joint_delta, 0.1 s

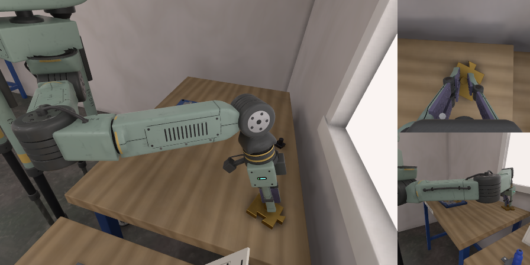R joints 39 96 -85 80 -94 76 -153, 906 37 39, 36 10 -93, 26 -96 0, 15. Torso joints 617. Base. Camera 892 -337 461, -38 73 -57, 87 49 5

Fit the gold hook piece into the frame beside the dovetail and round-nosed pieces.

R500503502499502503500485 B500500500
